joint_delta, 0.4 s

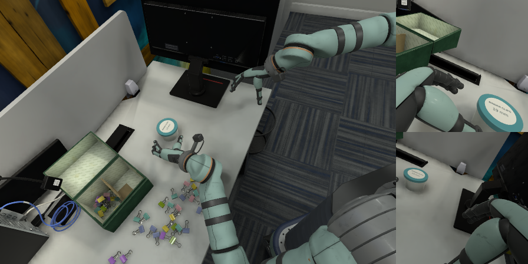R joints 104 17 -82 71 -120 51 -132, 545 201 138, -18 30 -94, 86 51 0, 81, tips 12 -12 103, 18 91 104, 3 91 104. L joints 3 37 9 112 4 -59 144, 529 487 60, 90 -11 -42, -12 -99 0, 76, tips 13 3 105, 18 -84 106, 3 -86 106. Torso joints 167. Camera 111 457 676, 55 -10 -83, -33 -94 -11

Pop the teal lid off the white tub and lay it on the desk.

R500501500502499500502500t500500500i500500500m500500500 L561471460392421560514505t500504499i500498500m500500499
